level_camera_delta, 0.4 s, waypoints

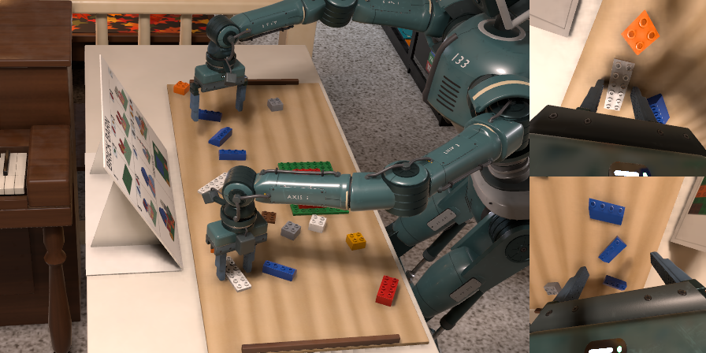R -16 1096 1753, 0 100 -1, -86 0 -51, 110. L 43 1164 1272, 1 100 0, 88 -1 48, 48. Base. Camera 1189, 5 59 81, 100 -9 0

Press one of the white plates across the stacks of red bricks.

R500500500 L500504500500501500460
